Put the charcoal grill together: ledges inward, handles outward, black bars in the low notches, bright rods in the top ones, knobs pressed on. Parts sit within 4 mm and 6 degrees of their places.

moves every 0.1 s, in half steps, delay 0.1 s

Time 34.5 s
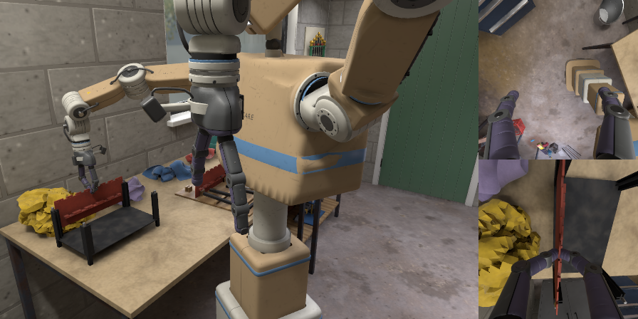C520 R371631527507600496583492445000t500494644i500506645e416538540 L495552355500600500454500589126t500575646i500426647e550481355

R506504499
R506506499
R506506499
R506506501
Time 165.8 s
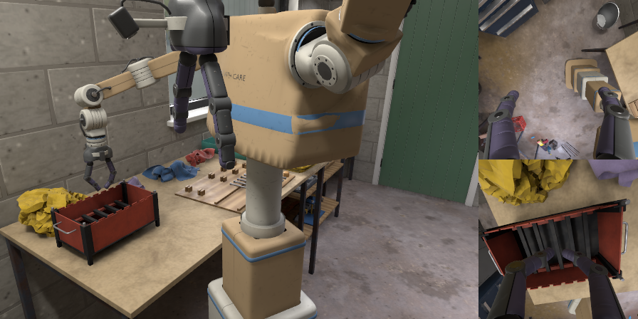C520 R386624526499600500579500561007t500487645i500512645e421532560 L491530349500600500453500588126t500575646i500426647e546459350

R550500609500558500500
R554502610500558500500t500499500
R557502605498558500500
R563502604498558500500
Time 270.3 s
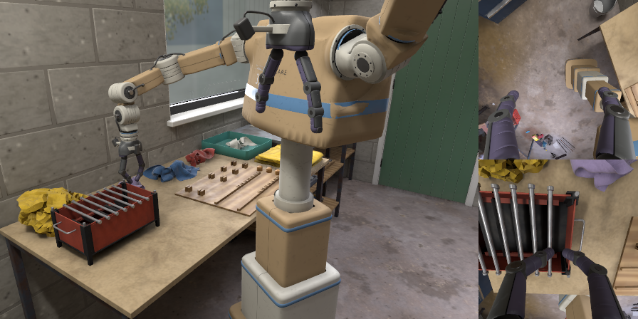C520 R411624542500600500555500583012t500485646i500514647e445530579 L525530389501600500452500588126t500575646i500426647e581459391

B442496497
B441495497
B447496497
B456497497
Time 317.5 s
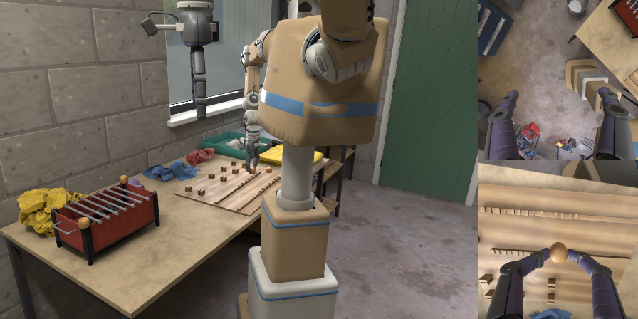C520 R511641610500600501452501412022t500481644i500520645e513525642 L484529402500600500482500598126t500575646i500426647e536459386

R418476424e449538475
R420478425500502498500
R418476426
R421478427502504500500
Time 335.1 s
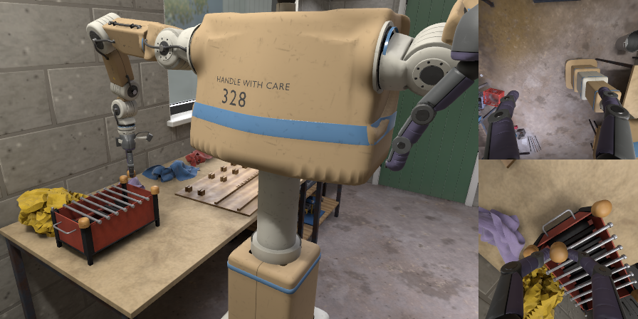C520 R402620545500600500536500407022t500481645i500520646e406501517 L557529323500600500416500555126t500575646i500426647e604459349

R470472479500516500500
R448480465500526500500
R434496453500534500500
R425504445500538500500
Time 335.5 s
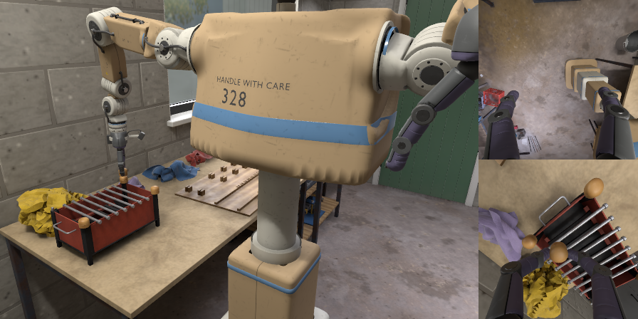C520 R392617538500600500520500402022t500481645i500520646e407496516 L557529323500600500416500555126t500575646i500426647e604459349

R422504443500540500500
R427506441500540500500
R431506439499540502500
R433504436499538502500t500532483i500452467
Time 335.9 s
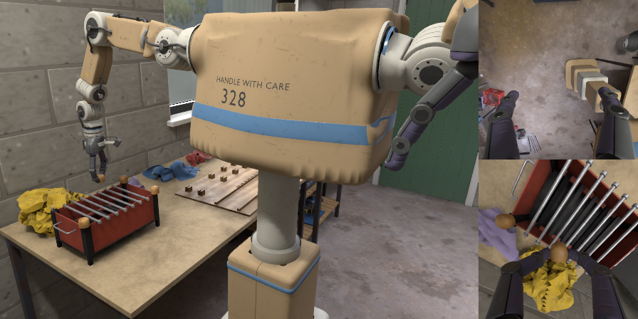C520 R376619526500600500492500400022t500481645i500520646e405499515 L557529323500600500416500555126t500575646i500426647e604459349

R433504434500538500500
R434504432500538500500
R436506431500540500500
R439506430502540501500
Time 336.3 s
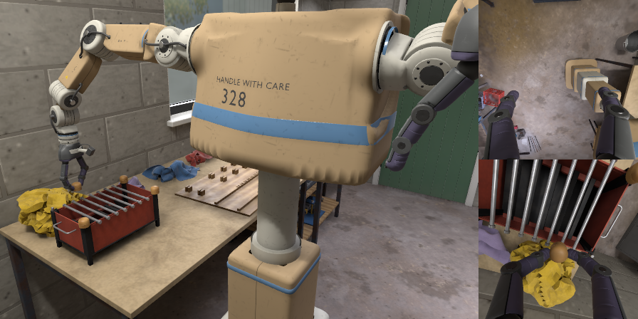C520 R362620511500600499464499407022t500481645i500520646e402509511 L557529323500600500416500555126t500575646i500426647e605459349

R446508434502536501500
R464518447500528500500
R481530464500518500500
R492522485500508500500
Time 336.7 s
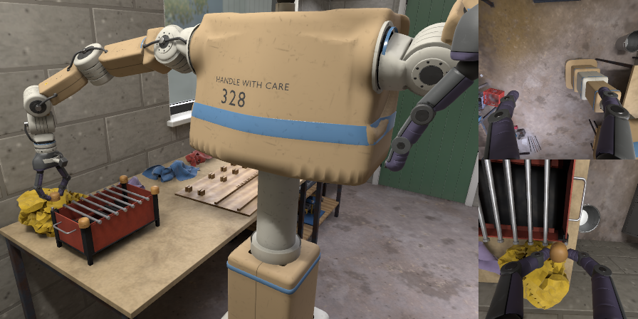C520 R353625500500600499446499416022t500481645i500520646e399525503 L557529322500600500416500555126t500575646i500426647e605459349

hold
hold
hold
hold
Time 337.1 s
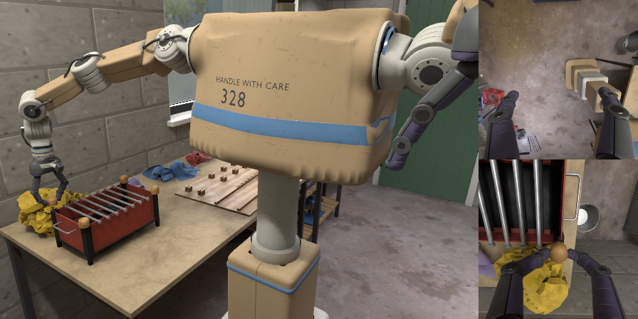C520 R352626500500600499445499416022t500481645i500520646e399527501 L557529323500600500416500555126t500575646i500426647e605459349

hold
hold
Ri500451466
R506494500
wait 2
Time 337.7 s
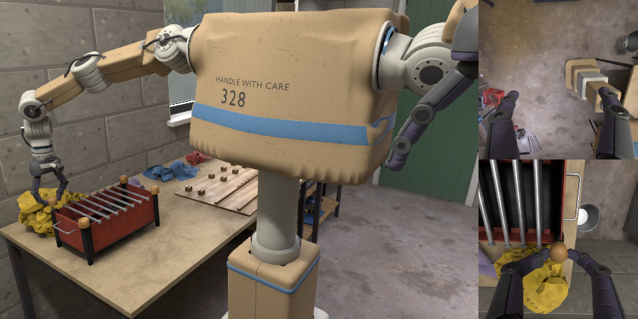C520 R352626499500600499445499416022t500481645i500520646e399526501 L557529323500600500416500555126t500575646i500426647e605459349

hold
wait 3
R504500498
R504504495
R502506494497500500500
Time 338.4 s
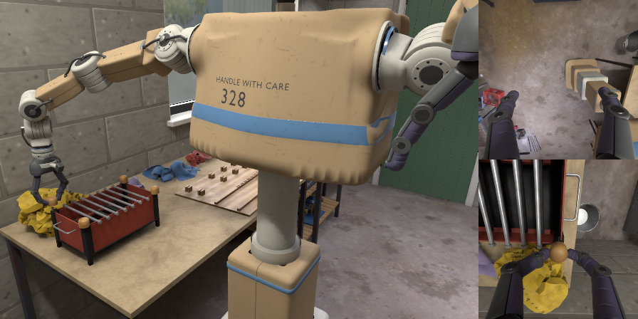C520 R352626499500600499445499416022t500481645i500520646e399527500 L557529323500600500416500555126t500575646i500426647e605459349

R502506494
R504508495
R506510500
hold
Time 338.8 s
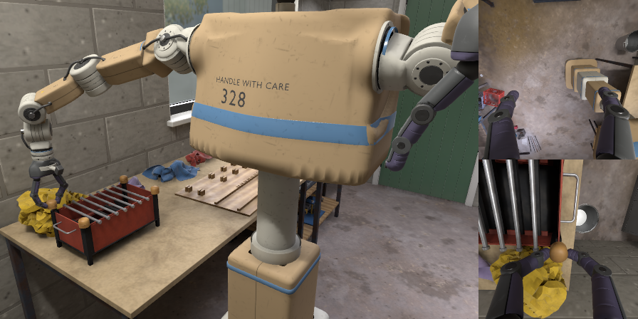C520 R352629498500600498445498416022t500481645i500520646e399530499 L557529323500600500416500555126t500575646i500426647e605459349

R504500501
hold
hold
R504502501
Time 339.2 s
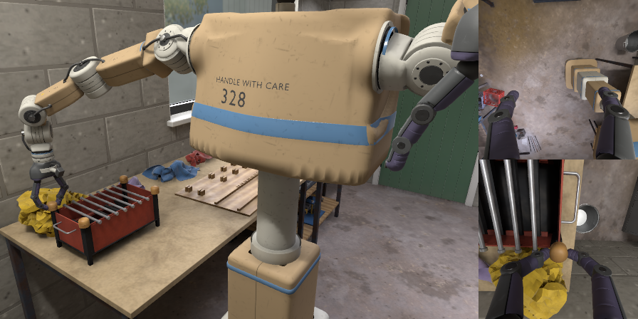C520 R352630498500600498445498416022t500481645i500520646e399530498 L557529323500600500416500555126t500575646i500426647e605459349

R504510501
R503512500
R503512500
R503516500i500451465
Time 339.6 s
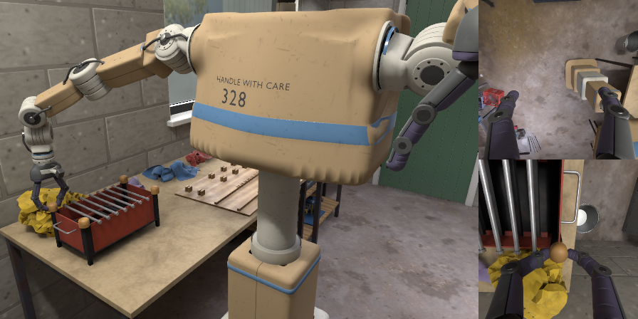C520 R352631498500600498445498417022t500481645i500520646e399532496 L558530322500600500416500555126t500575646i500426647e605459349

R504518501t500534482i500450464
Rt500536479
Rt500537478i500449463
hold
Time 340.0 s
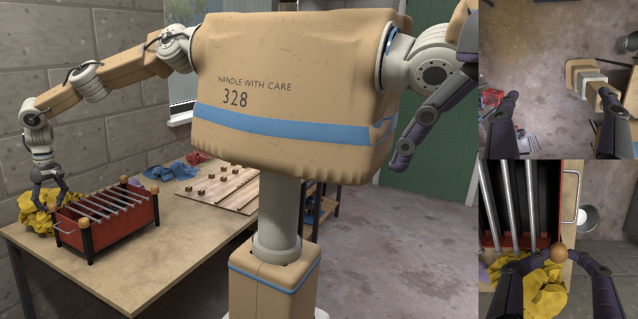C520 R352631498500600498445498417022t500481644i500520645e399533495 L558530322500600500416500555126t500575646i500426647e605459349

Rt500537478
Rt500535480i500450466
R504508501t500530484i500456473
R504500501t500524489i500462481
R504496501t500519493i500470487
R504492501t500513496i500478492
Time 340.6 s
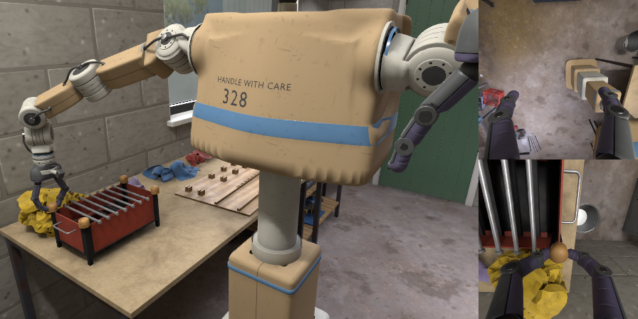C520 R352631498500600498445498416022t500481645i500520646e399531497 L557530322500600500416500555126t500575646i500426647e604459349

R504490501t500508498i500486496
R504488501t500507498i500489497
Rt500506498i500490497
Rt500505498i500491497
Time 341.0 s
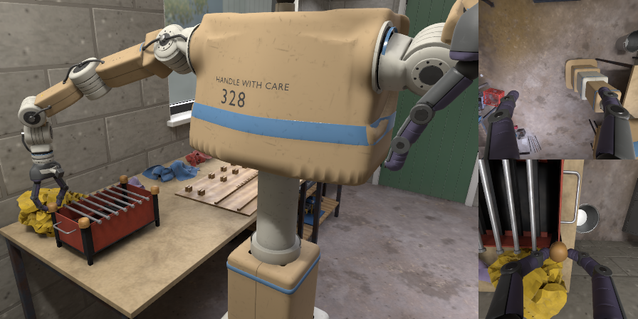C520 R352630498500600498445499416025t500479646i500521647e399530498 L557529323500600500416500555126t500575646i500426647e605459349

Rt500504499i500492498
Ri500493498
Rt500503499i500495498
R504490501t500501499i500498499
R504484501t500499500i500501500
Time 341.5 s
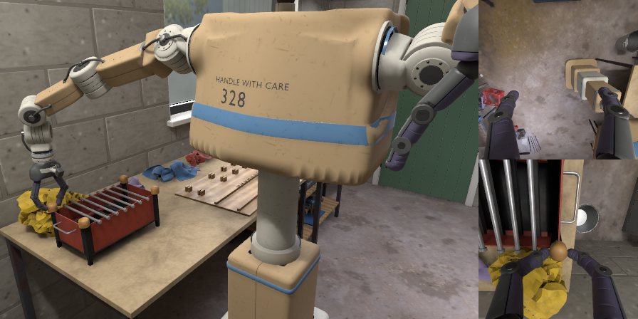C520 R352629498500600498445498416026t500479646i500522647e399530498 L557529323500600500416500555126t500575646i500426647e605459349

R504476501t500497500i500503500
R506470500t500495500i500504500
R506466500t500496500i500504500
R506468500
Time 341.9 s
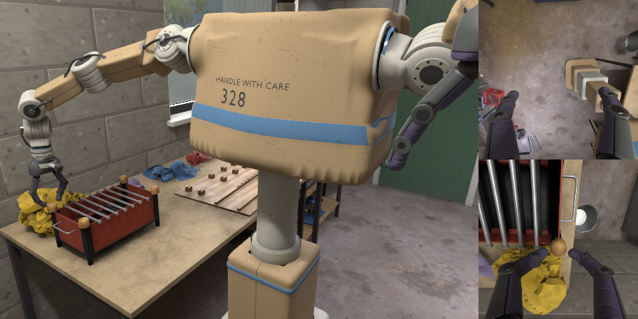C520 R352624498500600498445499416035t500474646i500525647e399525502 L557529323500600500416500555126t500575646i500426647e605459349

R506480500t500499500
R504490501
hold
hold
hold
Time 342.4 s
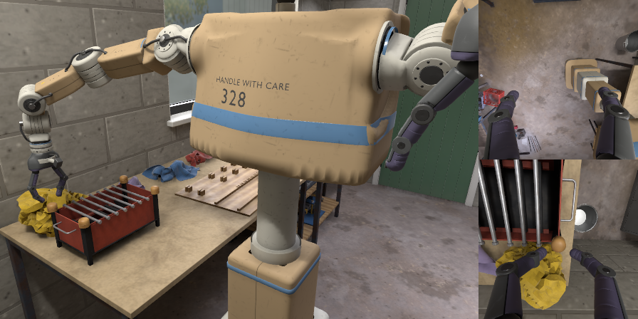C520 R352622498500600498445498416037t500473646i500527647e399524503 L557529323500600500416500555126t500575646i500426647e605459349

hold
R510470498t500488500i500511499
R518444497t500476500i500523499
R542434494t500467500i500533500
R569442488t500464500i500538500
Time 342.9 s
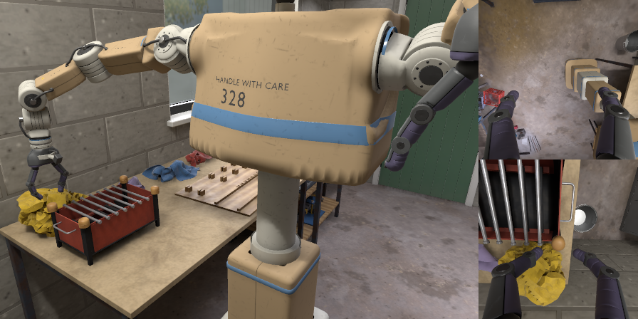C520 R354615498500600498445498416068t500456646i500541647e401513509 L557529323500600500416500555126t500575646i500426647e605459349

R587452483t500476500e527406536
R591462481e527430529
R581470483t500496499
R564478487t500499500
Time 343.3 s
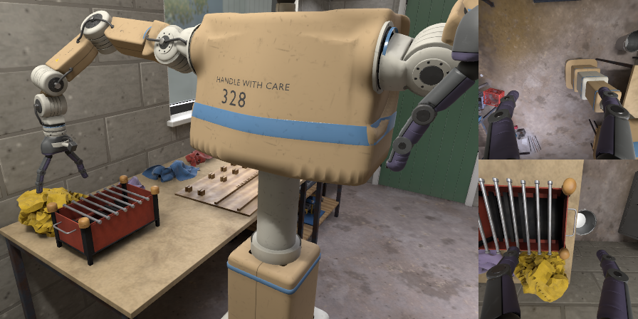C520 R371607494499600499445499417126t500426647i500574647e406496515 L557529323500600500416500555126t500575646i500426647e605459349

R538486493
hold
hold
hold
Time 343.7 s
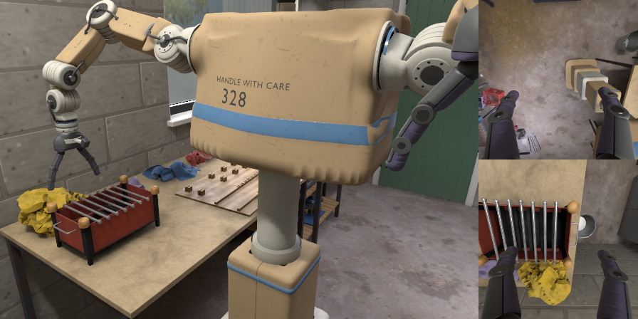C520 R377605493500600498445498417126t500425646i500574647e408493516 L557529323500600500416500555126t500575646i500426647e604459349

hold
hold
hold
hold
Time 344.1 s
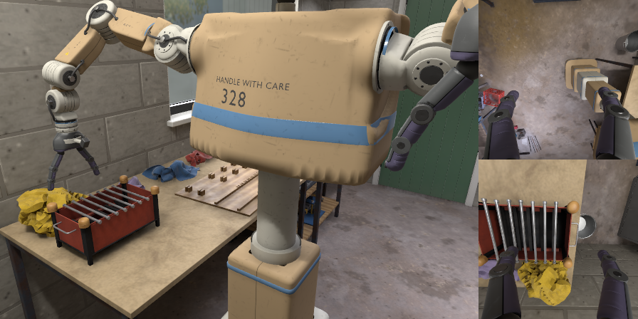C520 R377605493500600498445498416126t500425646i500574647e408493516 L557529323500600500416500555126t500575646i500426647e605459349

hold
hold
hold
hold
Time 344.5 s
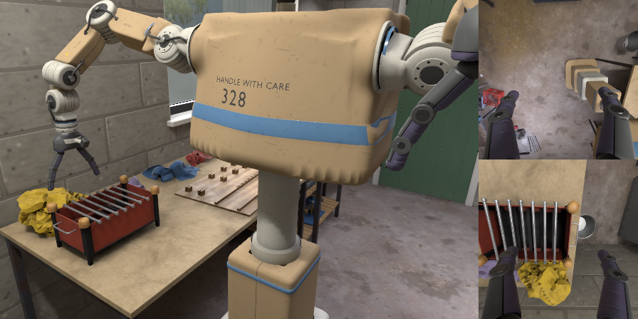C520 R377605493500600498445498416126t500425646i500574647e408493516 L557529323500600500416500555126t500575646i500426647e605459349

hold
hold
hold
hold
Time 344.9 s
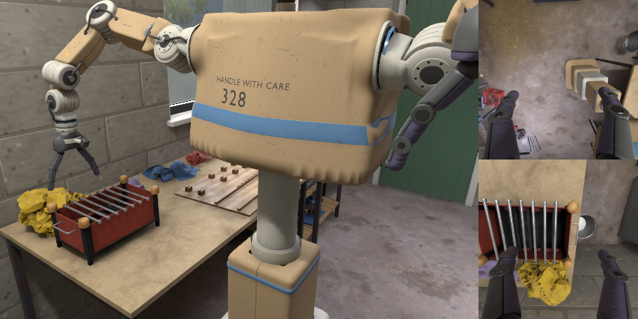C520 R377605493500600498445498416126t500425646i500574647e408494516 L557529323500600500416500555126t500575646i500426647e605459349

done
